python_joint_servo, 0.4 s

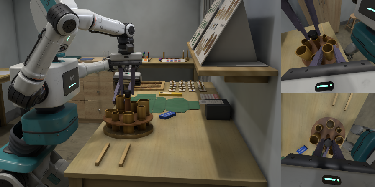R joints 149 6 -124 89 -30 78 137, 393 -15 173, 0 0 -100, -99 -17 0, 34. L joints 92 59 -82 120 -46 56 -48, 351 38 119, -14 -81 -57, -98 17 0, 42. Torso joints 192. Base. Camera 579 -1248 458, -10 97 -23, 99 10 -2
right.servo_j([2.593, 0.111, -2.166, 1.554, -0.519, 1.365, 2.391])
right.gripper.move(0.034)
left.servo_j([1.602, 1.028, -1.430, 2.087, -0.807, 0.985, -0.844])
left.gripper.move(0.042)
torso.move(0.192)
base.move(0.000, 0.000, 0.000)

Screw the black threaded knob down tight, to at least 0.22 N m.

right.servo_j([2.580, 0.113, -2.155, 1.549, -0.532, 1.375, 2.349])
right.gripper.move(0.049)
left.gripper.move(0.039)
